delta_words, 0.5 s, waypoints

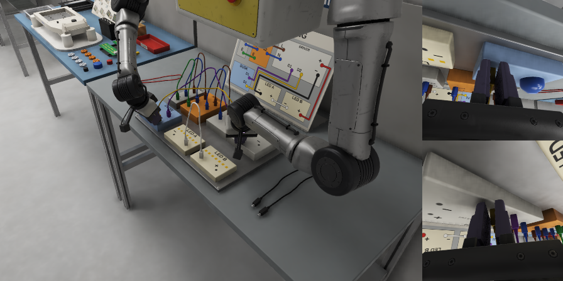R 82 649 842, -1 89 46, -100 0 -2, 11. L -208 651 956, 31 89 34, -73 0 68, 11. Base. Camera 714, -1 62 79, 100 1 0

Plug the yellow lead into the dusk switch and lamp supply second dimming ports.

R right 1 near 1 tipaway 0 open 12 L near 1 tipnear 1 tipleft 1 open 12
